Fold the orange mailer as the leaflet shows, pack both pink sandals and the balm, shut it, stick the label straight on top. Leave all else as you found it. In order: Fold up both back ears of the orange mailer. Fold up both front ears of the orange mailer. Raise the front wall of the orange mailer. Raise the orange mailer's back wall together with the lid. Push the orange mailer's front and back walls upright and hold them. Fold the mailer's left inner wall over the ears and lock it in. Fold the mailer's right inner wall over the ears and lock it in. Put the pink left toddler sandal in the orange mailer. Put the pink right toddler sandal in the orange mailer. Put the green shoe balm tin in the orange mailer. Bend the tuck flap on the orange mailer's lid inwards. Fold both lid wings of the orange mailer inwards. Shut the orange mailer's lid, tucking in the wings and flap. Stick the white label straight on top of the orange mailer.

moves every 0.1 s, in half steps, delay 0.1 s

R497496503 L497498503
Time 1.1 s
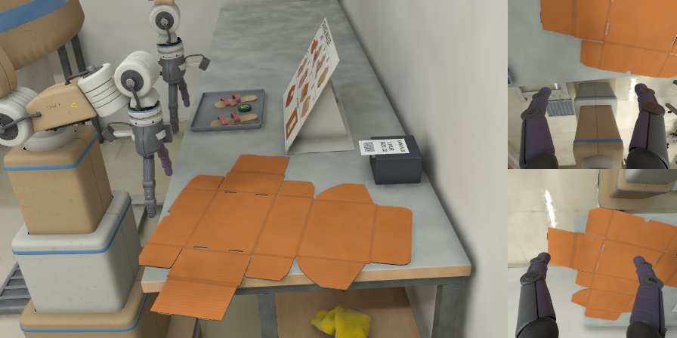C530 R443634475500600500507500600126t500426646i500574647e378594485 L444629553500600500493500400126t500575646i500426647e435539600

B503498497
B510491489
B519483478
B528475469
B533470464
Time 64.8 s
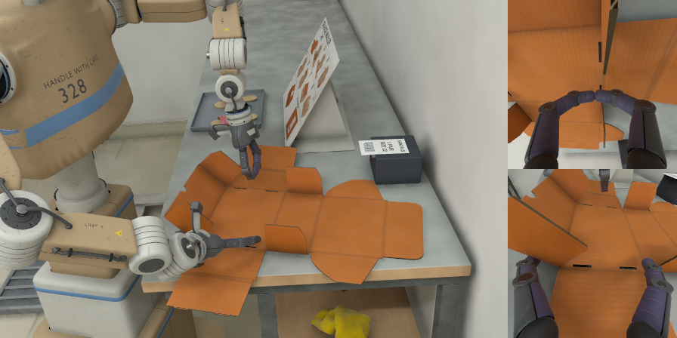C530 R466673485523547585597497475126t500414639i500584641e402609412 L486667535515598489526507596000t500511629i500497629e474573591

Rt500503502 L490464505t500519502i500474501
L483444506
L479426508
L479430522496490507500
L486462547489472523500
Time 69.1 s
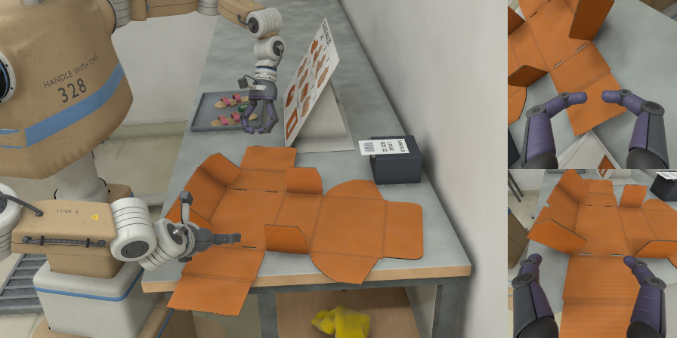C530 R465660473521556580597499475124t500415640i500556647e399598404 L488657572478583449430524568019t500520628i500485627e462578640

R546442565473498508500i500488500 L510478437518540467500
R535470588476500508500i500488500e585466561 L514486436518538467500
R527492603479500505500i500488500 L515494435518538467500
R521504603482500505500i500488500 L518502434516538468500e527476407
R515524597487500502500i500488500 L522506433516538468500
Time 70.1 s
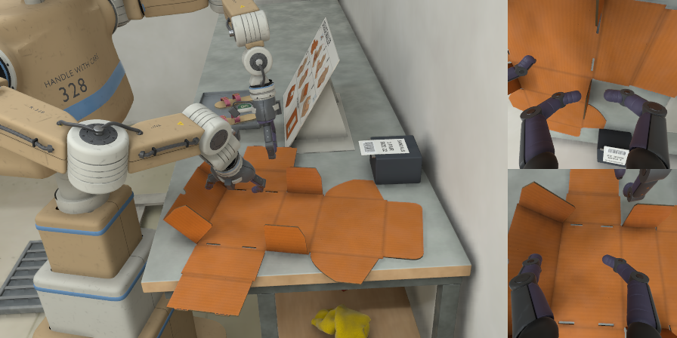C530 R481663514514578561597501478089t500417641i500523647e430595437 L499656538512598484510515598031t500524630i500477631e474567596

R502538524510500495500t500522502 L508500471507516484500
R499514510506500497500t500516499 L503498489
R497502500t500516499 L499498499
Rt500515500i500499500
Rt500513500
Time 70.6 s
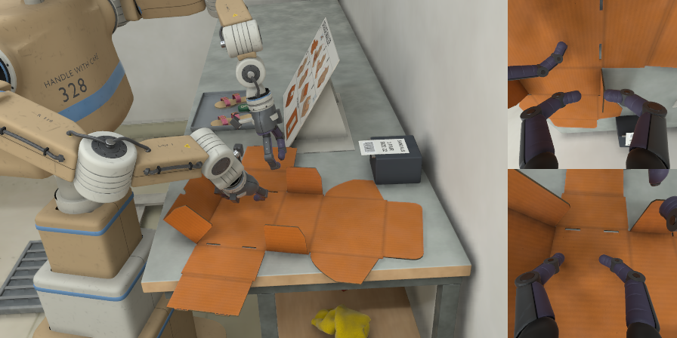C530 R482671520515573566597500477051t500450646i500518647e429602442 L502657531522597488524507597031t500524630i500477631e473567587

Rt500512500
Rt500512500
Rt500512500 L496498504
Rt500512500
Rt500512500 L497498503
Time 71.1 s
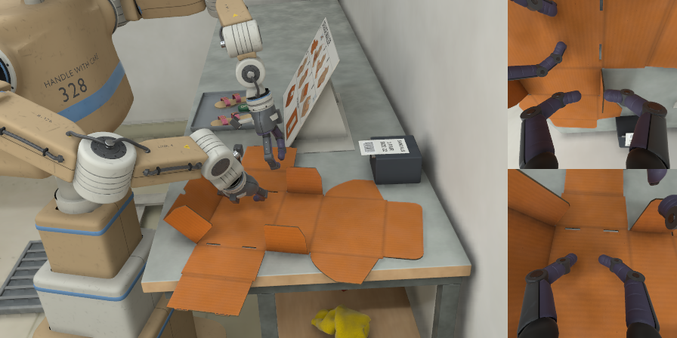C530 R482672520516573566597500477030t500470646i500517647e429602442 L502657531522597488524507597031t500524630i500477631e473567587

Rt500511496i500482492
Rt500505500i500501500
R497500503t500508497i500489496
R497512509501502499500t500499502i500509504
R496522513503502500500
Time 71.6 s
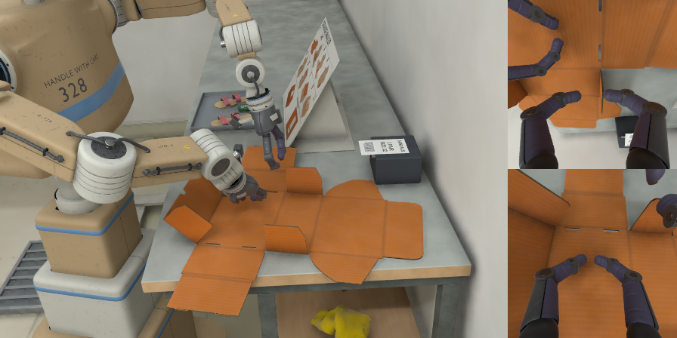C530 R482672520516573566597500477010t500484645i500511644e429602442 L502657532522597488524507597031t500524630i500477631e473567587

R496522510503502500500
R494514503i500504501
R484508493
R473508488t500498501
R466508484i500501500
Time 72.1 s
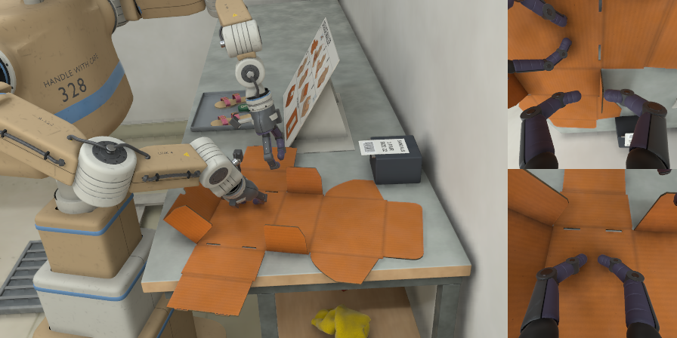C530 R482675522517571568597500476016t500484645i500517647e428605443 L502657532522597488524507597031t500524630i500477631e473567587

R467510482e489504473
R476516488t500497501
R486522492i500497500
Rt500496501
Ri500495499
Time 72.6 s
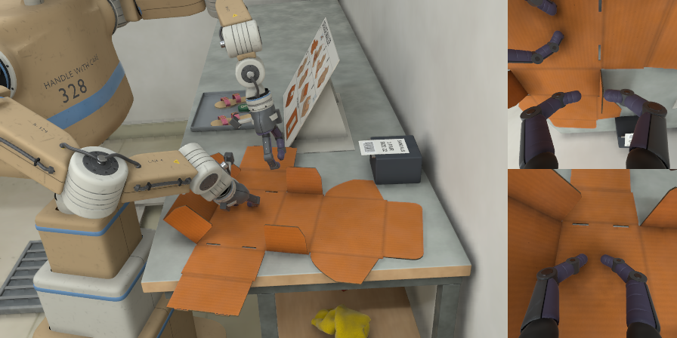C530 R477675520518570569597499476019t500484645i500521647e425606438 L502657532522597488524507597031t500524630i500477631e473567587

Rt500501500i500494498
Rt500506498i500488496
Rt500510496i500481493 L501498501t500493500i500505500
Rt500513495i500478491 L516500501498502496500
Rt500508497i500487495 L533506503498502490500i500505500
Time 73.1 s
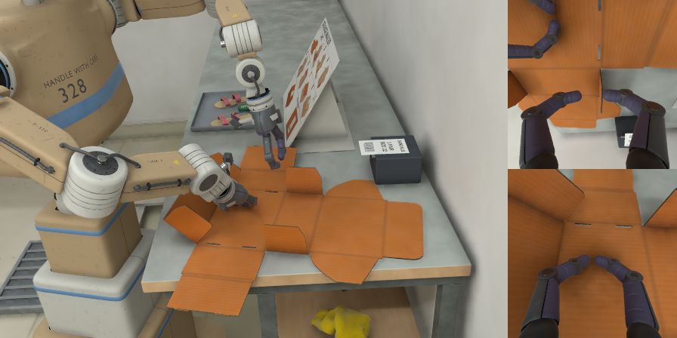C530 R476676521517570569597500476001t500489643i500507642e425606438 L503657532522597488524507597026t500521630i500479631e473567587

Rt500491504i500513506 L550512506498502487500t500500499i500503498
Rt500489505 L555518503498502487500t500501500i500502500
Rt500488505 L534512499t500498498i500508497
Rt500489504i500508502 L511502500498500496500t500499501i500501501
Rt500489504i500507502 Lt500496498i500507497
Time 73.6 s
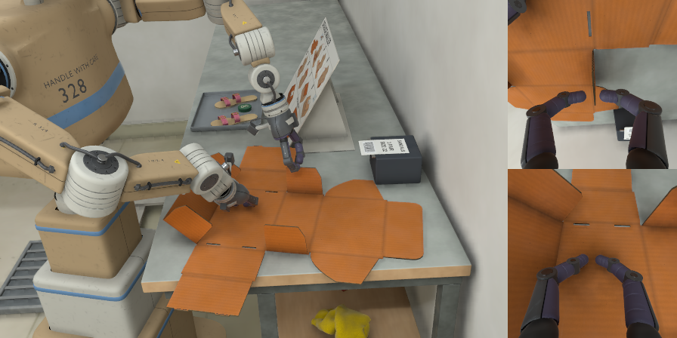C530 R477675520517570569597501476010t500486645i500513645e426606438 L514661532530594486526506596015t500517629i500485629e473571587

R490520493t500489504i500507502 Lt500500501i500497501
R497498500500500500500t500489504i500507502 Li500497501
Rt500488504i500507502 Li500496502
Ri500506502 Lt500501501
Ri500499500
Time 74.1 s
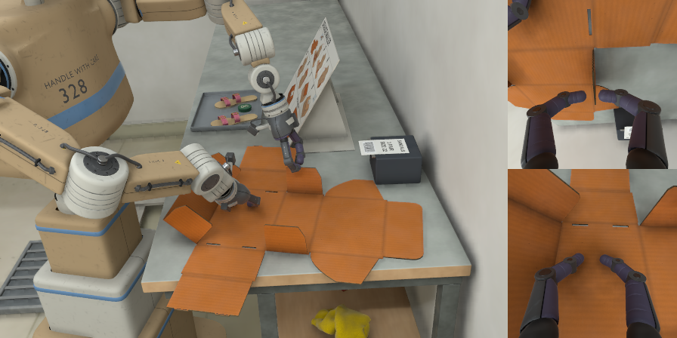C530 R478675520517570569597501475025t500478647i500520647e426606438 L514661532530594486526506596017t500517630i500484630e474571587

Rt500496501i500497499
R492506500t500497501i500496499 L507510498
R487516496496500499500t500498501 L534542493
R486522495493500499500t500499501i500499500 L545556490500500497500
R488524492t500498501 L528534494
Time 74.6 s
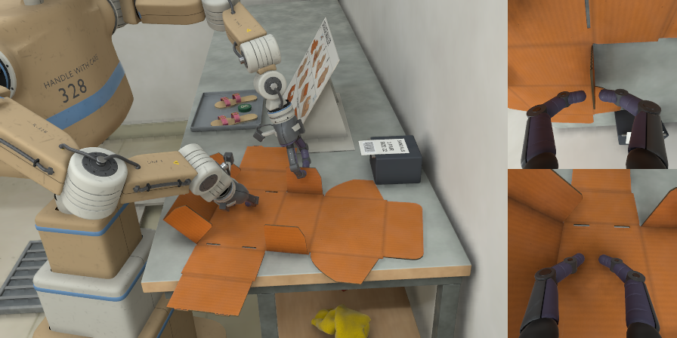C530 R477675521517570569597500476020t500480647i500517647e425606438 L519667531530594486526506596017t500517630i500484630e473574585

hold
Rt500497501
hold
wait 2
L499498499
hold
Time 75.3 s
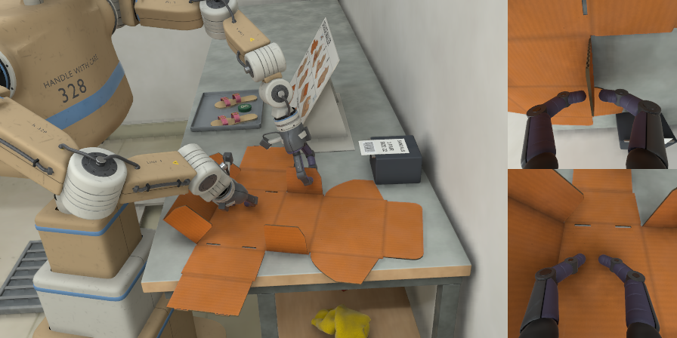C530 R477675521517570569597500476019t500481646i500517646e425607438 L521669531531594485526506596017t500517630i500484630e472578581

hold
Rt500498501
hold
Lt500496500i500503500
Rt500498502 Lt500494500i500505500
hold
Lt500496500i500505500
Rt500498501 Lt500497500i500505500
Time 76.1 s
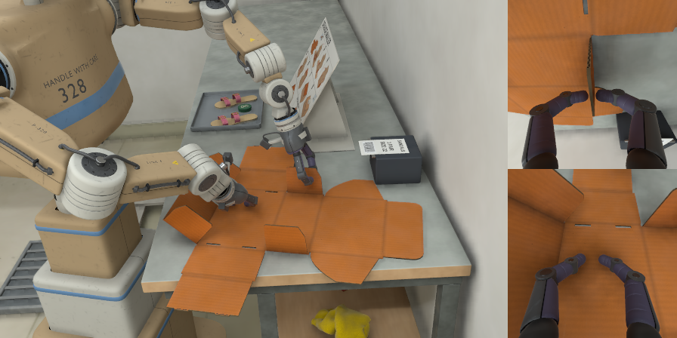C530 R476675521517570569597500476019t500482646i500518647e425607438 L521669531531594485526506596008t500512630i500487630e472578581

Lt500497500i500505500
Lt500496500i500505500
Lt500496500i500502500
Lt500498497i500505496
Lt500494494i500513491
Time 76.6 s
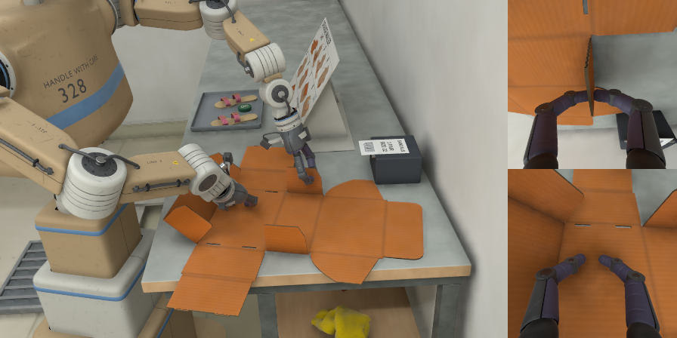C530 R476675521517570569597500476019t500482646i500517647e425607438 L521669531531594485526506596000t500508631i500492631e472578581

Rt500499501 Lt500490491i500519486
Li500517488
Lt500489493i500517489
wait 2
L493492502i500518488
L489486503500500503500
L482480505502500504500
